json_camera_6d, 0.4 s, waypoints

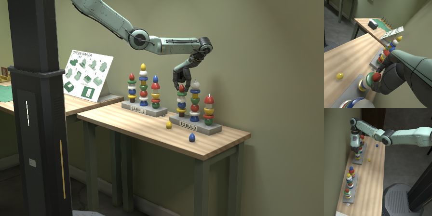R 105 -106 2279, 1 96 28, -78 -17 61, 19, tips 20 29 149, 20 81 150, 8 52 89, -13 48 79. Camera 738, 0 -96 -28
{"arm": {"position": [0.105, -0.106, 2.279], "rotation": [-0.631, 0.220, -0.744, -0.776, -0.170, 0.607], "gripper": 0.019, "thumb": [0.020, 0.029, 0.149], "index": [0.020, 0.081, 0.150], "middle": [0.008, 0.052, 0.089], "ring": [-0.013, 0.048, 0.079]}}

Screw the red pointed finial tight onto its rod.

{"arm": {"position": [0.105, -0.105, 2.279], "rotation": [-0.736, 0.192, -0.649, -0.677, -0.200, 0.709], "gripper": 0.000, "thumb": [0.020, 0.041, 0.146], "index": [0.023, 0.066, 0.147], "middle": [0.008, 0.052, 0.087], "ring": [-0.013, 0.048, 0.078]}}
